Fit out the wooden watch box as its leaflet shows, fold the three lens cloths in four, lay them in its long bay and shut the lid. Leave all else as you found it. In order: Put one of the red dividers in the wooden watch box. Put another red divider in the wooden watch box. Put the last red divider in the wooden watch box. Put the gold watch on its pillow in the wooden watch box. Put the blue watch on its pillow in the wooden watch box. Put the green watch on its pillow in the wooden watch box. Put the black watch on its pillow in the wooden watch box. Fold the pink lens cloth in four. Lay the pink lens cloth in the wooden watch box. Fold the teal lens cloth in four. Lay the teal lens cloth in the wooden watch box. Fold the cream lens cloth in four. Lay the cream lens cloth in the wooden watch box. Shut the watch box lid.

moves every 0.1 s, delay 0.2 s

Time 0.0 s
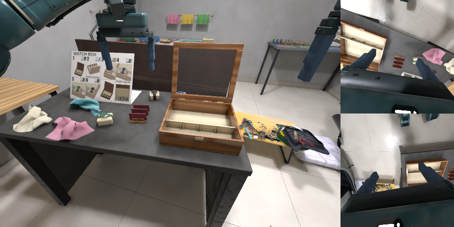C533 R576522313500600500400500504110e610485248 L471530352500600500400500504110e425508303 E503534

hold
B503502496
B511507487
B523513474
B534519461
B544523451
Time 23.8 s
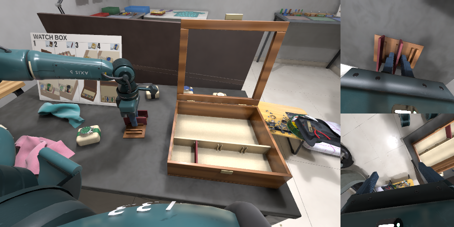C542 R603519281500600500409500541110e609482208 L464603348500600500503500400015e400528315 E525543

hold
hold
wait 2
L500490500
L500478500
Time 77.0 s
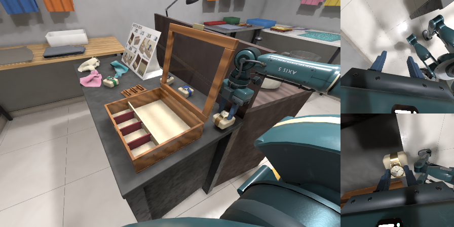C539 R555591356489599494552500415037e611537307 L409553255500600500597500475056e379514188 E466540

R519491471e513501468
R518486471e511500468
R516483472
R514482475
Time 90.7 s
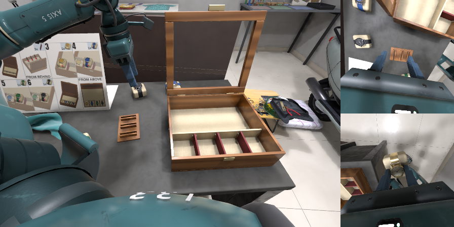C544 R600570257489599496529499404037e629536189 L470562353515599502513500401056e399528317 E532545

R472499529500483500500 L500508522500500498500
R472500529500483500500 L500509523500500498496
R472500529500483500500e495494545 L499509523501500498500
R472500528500483500500e493488541 L500508523501500497500
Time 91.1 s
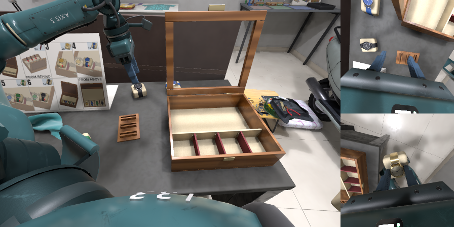C544 R588570269490599493553500415037e631536208 L469565363518598502513499401059e400528318 E532545

R472499528501483500500e490490541 L500508522
R472499528501484501500e487494541 L500508522501500498500
R472499529500484501500e484488540 L500509523501500498500
R472499528500483500500e482485538 L500509523501500497500
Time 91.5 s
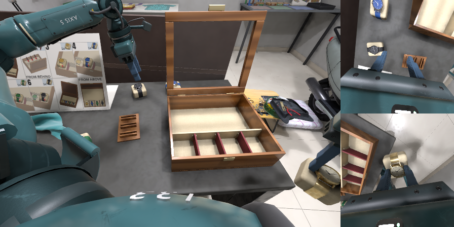C544 R576570281492599491572500431037e627533227 L469569372521598502513500401055e403528320 E532545

R470499527500483500500 L500509522
R467500524501484500500 L500508521500500498500
R463501521501485500500 L501508521500500498500
R460501519500485500500 L502508521501500498503
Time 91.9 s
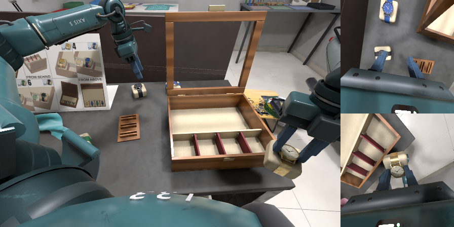C544 R564570293494599489587500451037e619528244 L469573382524597503513500401055e406528323 E532545

R457501517500485500500 L505509519501500498500
R456501515500485500500 L507509517500499498496
R455501514501485501500 L510508515
R455501514501486501500 L512509512501500499500
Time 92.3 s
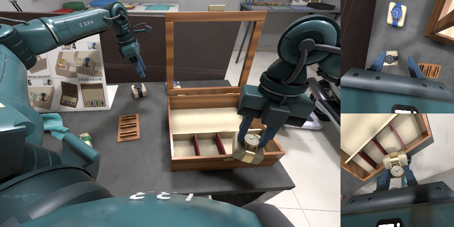C544 R546570300497599488596499472037e607528260 L470577391527596503513500401058e411528327 E532545

R456501515500486500500 L516509509e514499508
R457501515500486500500 L518509508e516498508
R460503512500487500500 L520508507e517498508
R465504510500490500500 L520509505
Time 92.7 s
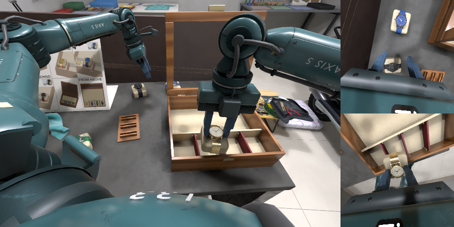C544 R527571307500599487600499493037e591527272 L476581396529596504513500401054e417528331 E532545

R473506507501493501500 L520509504
R482507503501496501500 L518508504
R490506501 L514505503
R494504500 L510504502
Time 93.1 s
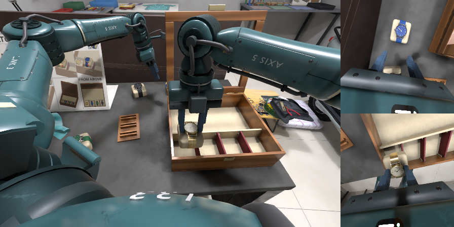C544 R513573310501599488600500507037e577527278 L484584398529596504513500401054e425528334 E532545

R496502500
R499501500
hold
hold
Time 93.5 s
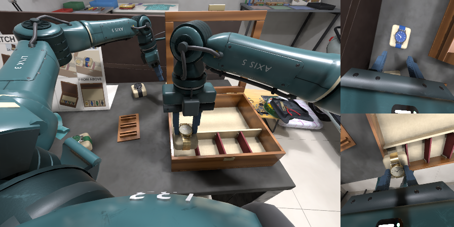C544 R511575310501599488600500507037e574528279 L488586399529596504513500401054e428528336 E532545

hold
R500501500
R501502500
R502504500
R502505500
R501505500
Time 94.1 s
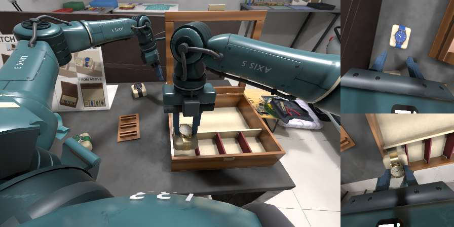C544 R511575310501599488600500507037e574528279 L487586399529596504513500401054e428528336 E532545

R500505500
R500506500
R500506500
R500505500
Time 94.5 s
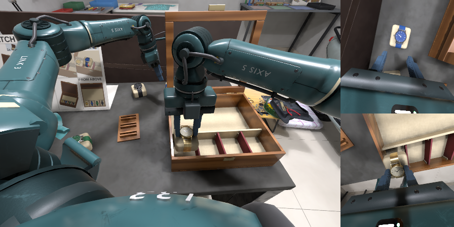C544 R512577311501599488600500507037e575529279 L487586399529596504513500401054e428528336 E532545

R500505500
R500505500
R500505500
R500506500
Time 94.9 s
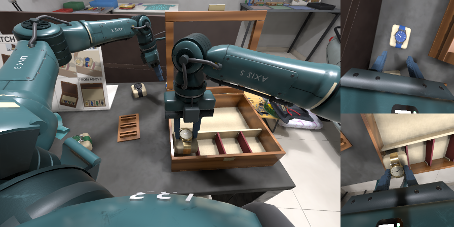C544 R512580310501599488600500507037e575531279 L487586399529596504513500401054e428528336 E532545

R500506500
R500505500
R500505500
R500506500
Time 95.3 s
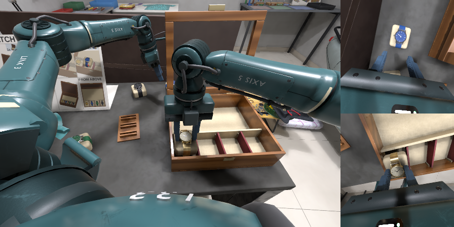C544 R512583310501599488600500507037e575532279 L487586399529596504513500401054e428528336 E532545

R500506500
R500505500
R500505500
R500505500
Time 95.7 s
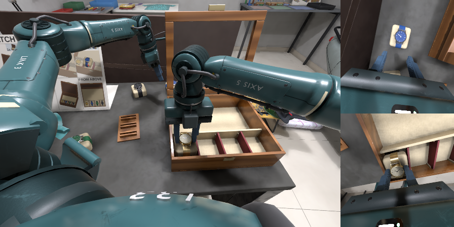C544 R512585310501599488600500507037e575533279 L487586399529596504513500401054e428528336 E532545

R500506500
R500505500
R500504500
hold
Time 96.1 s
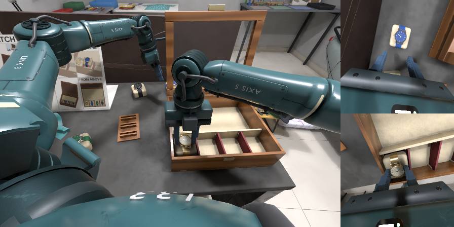C544 R512588310501599488600500507037e575534279 L487586399529596504513500401054e428528336 E532545

hold
hold
R500500500
R500501500
R500502500
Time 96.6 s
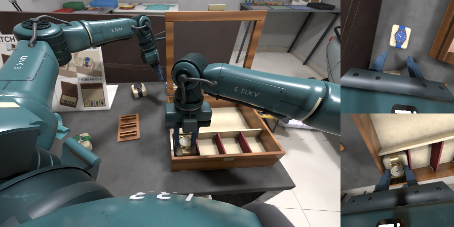C544 R512589310501599488600500507037e575535279 L487586399529596504513500401054e428528336 E532545

R500503500
R500503500
R500503500
R500503500
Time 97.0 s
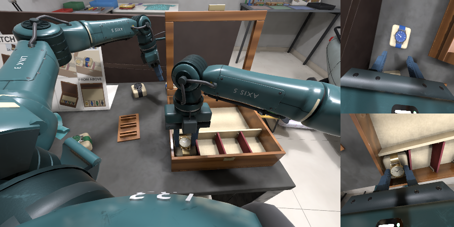C544 R512590310501599488600500507037e575535279 L487586399529596504513500401054e428528336 E532545

R500503500
R500503500
R500503500
R500500500
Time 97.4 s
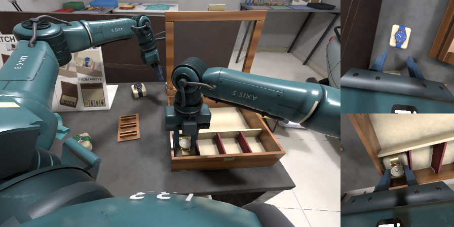C544 R512591311501599488600500507037e575536279 L487586399529596504513500401054e428528336 E532545

hold
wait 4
R500500500499500500515
R500500500499500500508
hold
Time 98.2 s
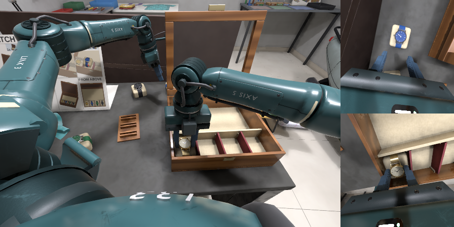C544 R512591311501599488600500507037e575536279 L487586399529596504513500401054e428528336 E532545

hold
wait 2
R500489500 L502501500
R501477499 L505503501500500500503
R503466499 L508504501500499500500
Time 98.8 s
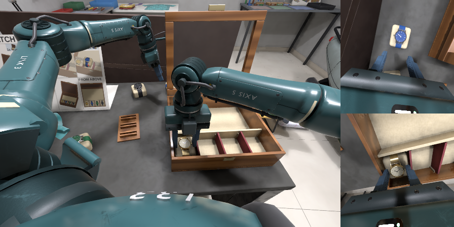C544 R512591311501599487600500507045e575536279 L487586399529596504513500401054e428528336 E532545

R507463498 L510505501
R517467496 L510505501500499500495
R528475493e524483489 L511505501
R537483491e532485484 L510504501
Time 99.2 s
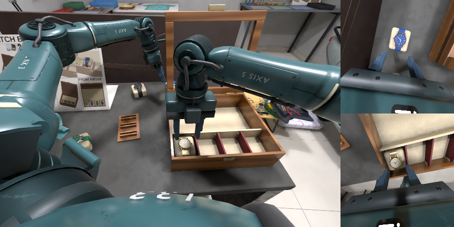C544 R513578310501599488600500507045e576530278 L490587399529596504514500401057e431529337 E532545

R542488489e537490480 L508504501
R544491488e536486477 L507504501
R545490488e534486475 L507503500500499500500
R545490488 L506503500
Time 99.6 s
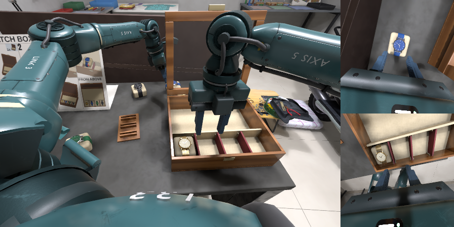C544 R528570306501599488600500507045e589524272 L494589400528596504515500401052e434530338 E532545

R546490488 L505503501
R544491487500500499500 L504502501
R544492485501501499500e528488466 L503501500
R543494482502502500500e528487461 L503501500
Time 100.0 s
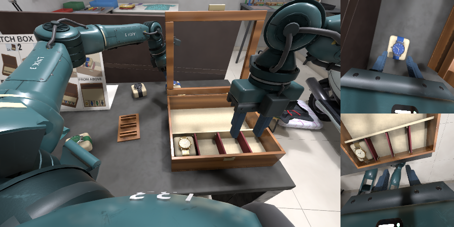C544 R547566301500599488600501507045e604520261 L497591400528596505515500401052e436530338 E532545

R542495480502502500500 L503501500
R542496479502502500500 L504502500
R542495479503503500500 L504502500
R541495478503503500500 L503501500
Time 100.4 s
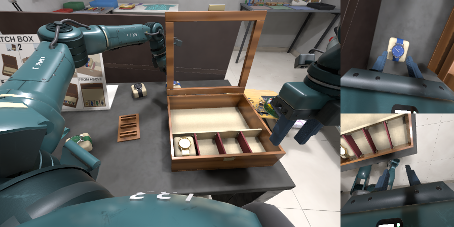C544 R565563294500600491600500505045e616517245 L498591400528596505515500401052e437530339 E532545

R541496478502503499500 L503501500
R542496479502503499500 L503502500
R541496479503502500500 L503502500
R538496480503502500500 L502501500
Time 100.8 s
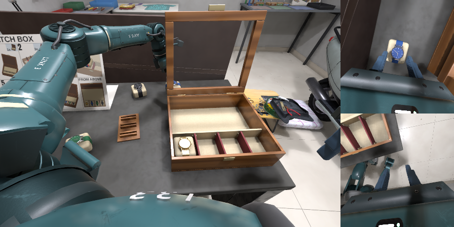C544 R583561285500600495600500501045e625520227 L500592400528596505515500401052e439531339 E532545

R534497482502502500500 L502501500
R527498486501502500500e502502475 L502501501
R519498490 L502501501
R509498495500501499500
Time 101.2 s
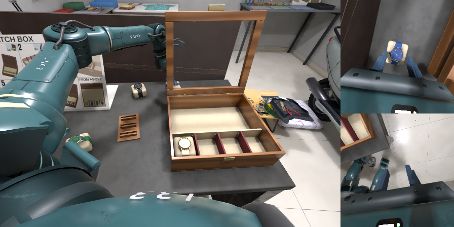C544 R600559277500600500600500498045e629523211 L501592400528596505515500401052e439531339 E532545

R503500498
hold
R500500500
L500500500500500500497
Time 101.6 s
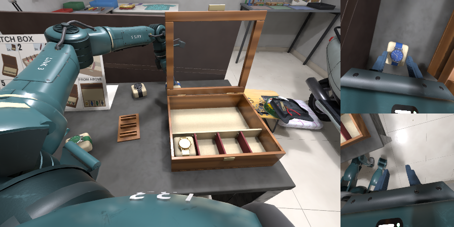C544 R605559274500600500600500496045e630524206 L501593400528596505515500401052e440531339 E532545

L501501500
L502502500
L502503500
L501503500
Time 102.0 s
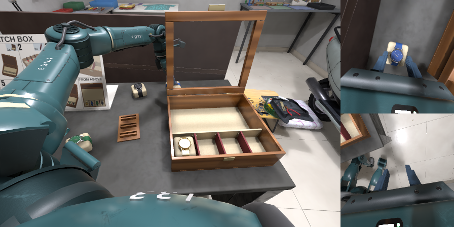C544 R605559274500600500600500496045e630524206 L502593400528596505515500401049e440531339 E532545

L501503500
L500503500500500500503
L500503500
L500503500500500500496
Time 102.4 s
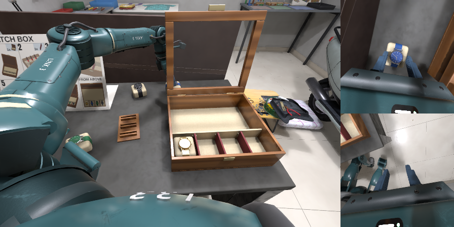C544 R605559274500600500600500496045e630524206 L502594400528596505515500401049e441532339 E532545

L500504500
L500504500
L500504500
L500503500
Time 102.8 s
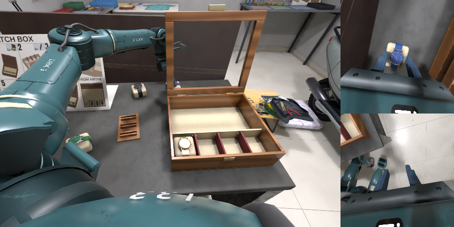C544 R605559274500600500600500496045e630524206 L502596400528596505515500401048e441532340 E532545

L500500500
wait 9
L499500500500500500494
hold
L500500500500500500494
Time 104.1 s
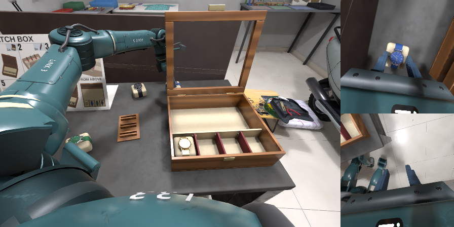C544 R605559274500600500600500496045e630524206 L502596400528596505515500401048e441533340 E532545

L501500500500500500494
L500500500500500500494
L500500500
hold
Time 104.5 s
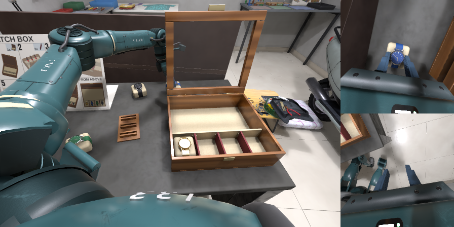C544 R605559274500600500600500496045e630524206 L502596400528596505515500401037e441533340 E532545

L500500500500500500494
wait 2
L499497500
L498494500
L495491500
L491488499
L483483498
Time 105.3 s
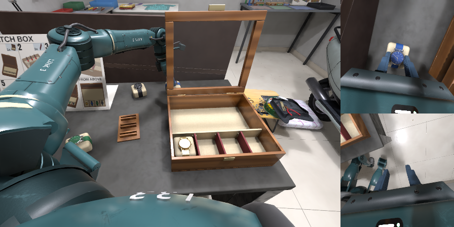C544 R605559274500600500600500496045e630523206 L502595400528596505515500401037e440532339 E532545

L475479498
L467478497
L462477496
L459478494
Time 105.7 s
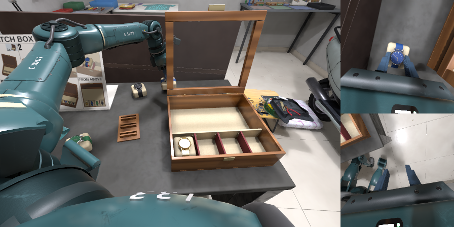C544 R605559274500600500600500496045e630523206 L495588400528596505516500401037e434530338 E532545

L458480491
L461484487500501500500
L467486483500502500500
L478489474500504500500
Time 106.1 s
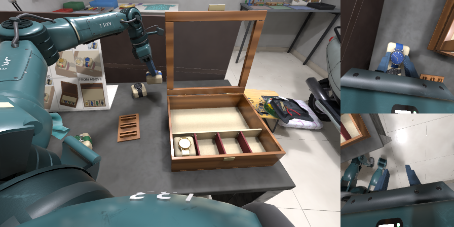C544 R605559274500600500600500496045e630523206 L478579397529596505516500401037e420527332 E532545

L489491465500506500500
L498493457499508500500
L504495454499509500500
L506496453499509500500
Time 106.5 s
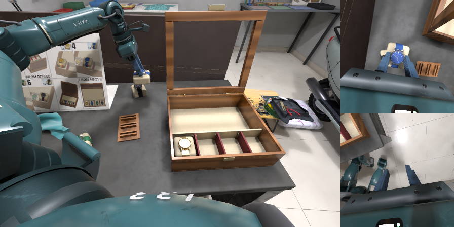C544 R605559274500600500600500496045e630524206 L468574386529596504510501401037e407528324 E532545

L506496452499509500500
L507495453499510500500
L509496456499511500500
L513497462499512500500
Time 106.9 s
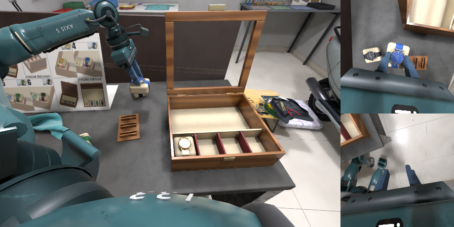C544 R605559274500600500600500496045e630523206 L470572363529596499495501400037e397532315 E532545

L516498469499514500500
L520499475500516500500e507491506
L523500479500516500500e510490510
L523499481500517500500
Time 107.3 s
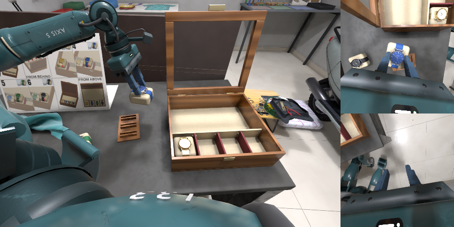C544 R605559274500600500600500496045e630524206 L475571350528596494479500402037e397532315 E532545

L523501482499517500500
L523500482500517500500
L523500482500517500500
L523500482500517500500
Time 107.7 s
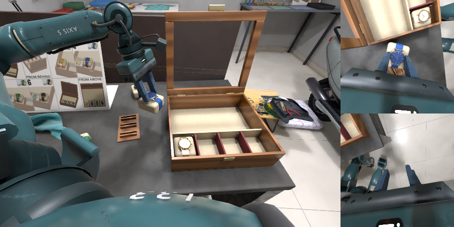C544 R605559274500600500600500496045e630524206 L485571341526596487456500410037e402528320 E532545

L523500482500517500500
L522499481500517499500
L522500482499516499500e523491512
L522500482499516500500e525490512
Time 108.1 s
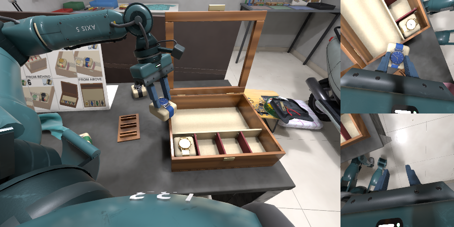C544 R605559274500600500600500496045e630524206 L495571334522596481434500425037e411525326 E532545

L523499482500517500500e527491512
L522500482500517500500e528493511
L522500483500517500500
L522500483500517500500
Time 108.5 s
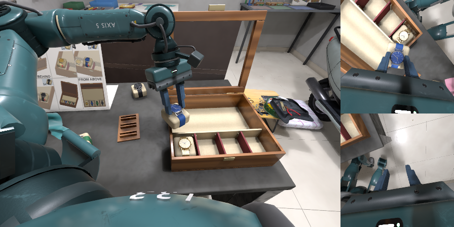C544 R605559274500600500600500496045e630523206 L505571326516596476418500443037e421521332 E532545

L522499482500517500500
L522500483500516499500
L522501484500515499500
L522501486500513500500
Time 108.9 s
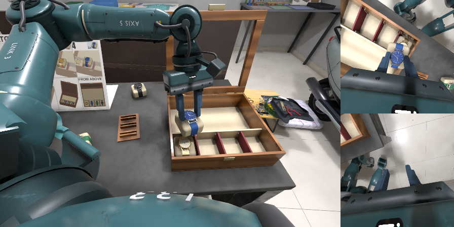C544 R605559274500600500600500496045e630523206 L514570319510596473406500466037e434519336 E532545

L521502489500511500500
L520504493500509500500e525498502
L517505496500507500500e521498501
L512507497500504500500
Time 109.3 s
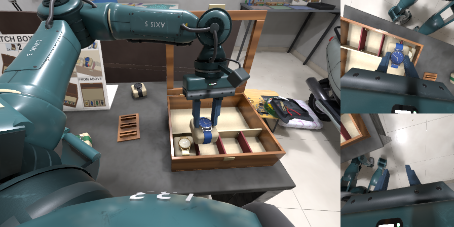C544 R605559274500600500600500496045e629523206 L524571313504596471401500486037e447518338 E532545

L506508498
L503507500
L501505500
L500503500
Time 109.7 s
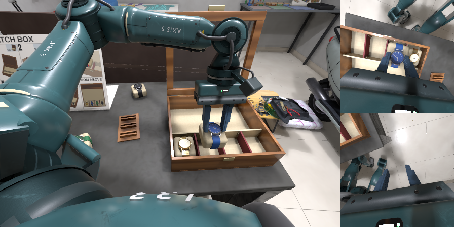C544 R605559274500600500600500496045e630524206 L529574311502596471400500492037e454519339 E532545

hold
hold
hold
L500500500
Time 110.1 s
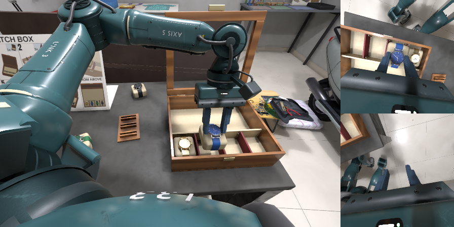C544 R605559274500600500600500496045e630524206 L530576311502596471400500492037e455520339 E532545

L501501501
L501503501
L501505501500501500500
L500506501
L500506501
L500505501
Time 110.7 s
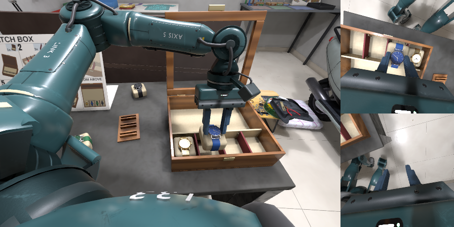C544 R605559274500600500600500496045e630524206 L530578312502596471400500493037e455520339 E532545

L500505500
L500506500
L500506500
L500505500
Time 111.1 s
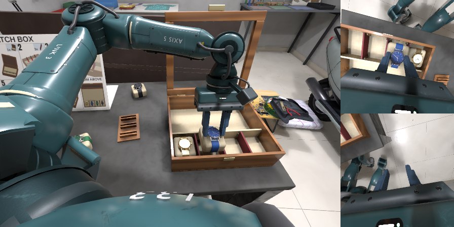C544 R605559274500600500600500496045e630524206 L530580312502596471400500493037e455522339 E532545

L500505500
L500506500
L500506500
L500505500
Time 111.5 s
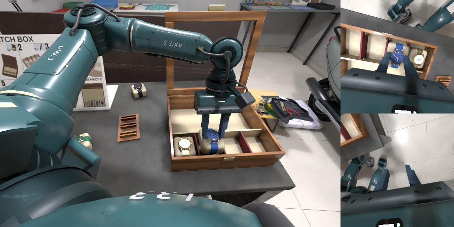C544 R605559274500600500600500496045e630524206 L530582312502596471400500493037e455523340 E532545

L500505500
L500506500
L500506500
L500506500
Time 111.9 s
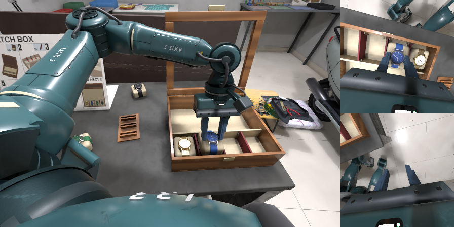C544 R605559274500600500600500496045e630524206 L530585312502596471400500493037e456524340 E532545

L500505500
L500505500
L500505500
hold
